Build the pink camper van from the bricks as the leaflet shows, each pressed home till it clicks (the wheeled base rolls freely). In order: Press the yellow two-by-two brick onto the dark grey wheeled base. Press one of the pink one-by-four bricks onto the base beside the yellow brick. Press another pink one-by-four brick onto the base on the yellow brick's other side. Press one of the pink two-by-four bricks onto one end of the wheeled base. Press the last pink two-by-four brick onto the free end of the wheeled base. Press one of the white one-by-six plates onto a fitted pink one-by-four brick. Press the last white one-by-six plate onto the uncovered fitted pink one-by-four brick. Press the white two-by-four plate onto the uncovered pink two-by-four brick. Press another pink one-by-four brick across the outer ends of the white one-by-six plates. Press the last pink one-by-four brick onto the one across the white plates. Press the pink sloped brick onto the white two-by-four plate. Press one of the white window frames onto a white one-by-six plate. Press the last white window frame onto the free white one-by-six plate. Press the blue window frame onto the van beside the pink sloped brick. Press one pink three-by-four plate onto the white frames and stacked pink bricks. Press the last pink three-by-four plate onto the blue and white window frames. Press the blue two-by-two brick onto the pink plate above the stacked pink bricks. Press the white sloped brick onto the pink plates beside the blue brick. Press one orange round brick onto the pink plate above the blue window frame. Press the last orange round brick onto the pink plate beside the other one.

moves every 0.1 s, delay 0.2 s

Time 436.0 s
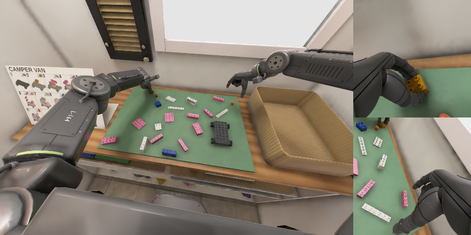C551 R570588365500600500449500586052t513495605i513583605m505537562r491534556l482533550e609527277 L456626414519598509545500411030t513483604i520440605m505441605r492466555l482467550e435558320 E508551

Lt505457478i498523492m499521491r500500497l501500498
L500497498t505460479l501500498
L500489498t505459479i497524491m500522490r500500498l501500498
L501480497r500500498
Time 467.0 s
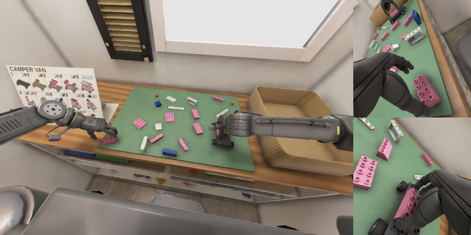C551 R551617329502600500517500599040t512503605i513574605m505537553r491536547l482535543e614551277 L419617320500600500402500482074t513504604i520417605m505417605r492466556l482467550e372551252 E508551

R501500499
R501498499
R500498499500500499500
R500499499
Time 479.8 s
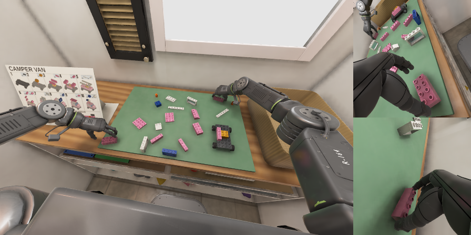C551 R568625392519591536411500546043t513501605i513577606m505537562r492534555l482533549e587566296 L418617319500600500402500482074t513504604i520417605m505417605r492466556l482467550e372551251 E508551

R500499498t500498500i500495500
Rt500504500i500497500m500500499r500500499
Rt500510500i500493500m500500498r500500498l500500498
Rt501515500i501489500m500500497r500500497l501500498
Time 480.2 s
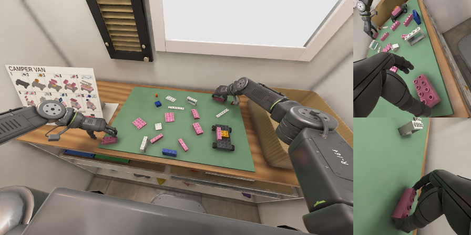C551 R568626392519591536411500546043t513500604i513575605m505536563r492534556l482533550e587566296 L418617319500600500402500482074t513504604i520417605m505417605r492466556l482467550e372551251 E508551

Ri501488500m500500497
R500498498t501513500i501486500m500500497r500500498l501500498
R500492495500502500500t500513500m500500497r500500498e507490498
R500485489500505499500r500500498l500500498
R500480478500511499500m500500497r500500498l500500498
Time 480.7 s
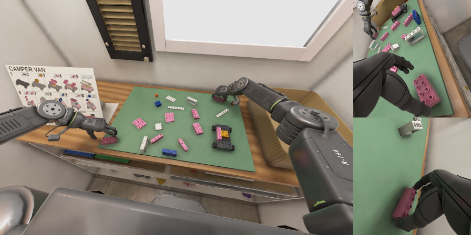C551 R568626392519591536411500546040t513503604i513575605m505537559r492533553l483533548e587566296 L418617319500600500402500482074t513504604i520417605m505417605r492466556l482467550e372551251 E508551

R499478466500516500500
R498480457500520501500m500500498r500500498l500500498
R498483452499522501500t501513500m500500498r500500498e526451480
R497486447499525502500
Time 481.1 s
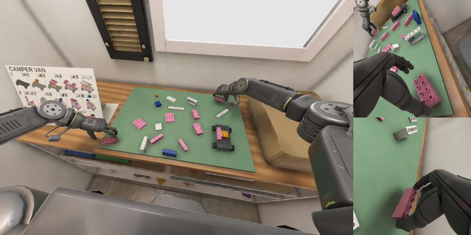C551 R567620387524591535417501556040t512503605i513574605m505537556r492533551l482533546e596556292 L418617319500600500402500482074t513504604i520417605m505417605r492466556l482467550e372551251 E508551

R496486444499528501500
R496484441501531501500m500501499r500501499l500501499
R497484440501532500500
R497485439502533500500e515498483
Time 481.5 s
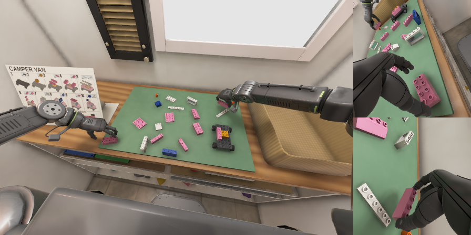C551 R566615369531591525435501576040t512503605i513574605m505537554r492533549l482533544e606543284 L419617319500600500402500482074t513504604i520417605m505417605r492466556l482467550e372551251 E508551

R498487438501534500500e508494490
R498490438501534500500r500501499l500501499e501492497
R498494438500533500500e495485503
R497499442499531499500e483471513
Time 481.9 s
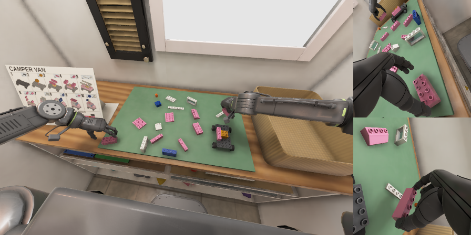C551 R565610348538592513468499595040t513503605i513574605m505538553r492534548l482534543e612542278 L418617320500600500402500482074t513504604i520417605m505417605r492466556l482467550e372551251 E508551

R498504448499527499500e470457520
R500509460499522499500r499501500e465456522
R502514476499514498500e469472520
R503515489e479490515
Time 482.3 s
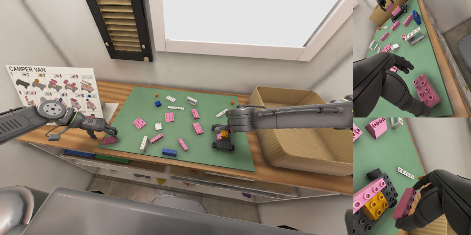C551 R563610328539592499504499600040t513503605i513574605m505538553r492535547l482535543e609534280 L418617320500600500402500482074t513504604i520417605m505417605r492466556l482467550e372551252 E508551

hold
R502505498500501500500
hold
hold
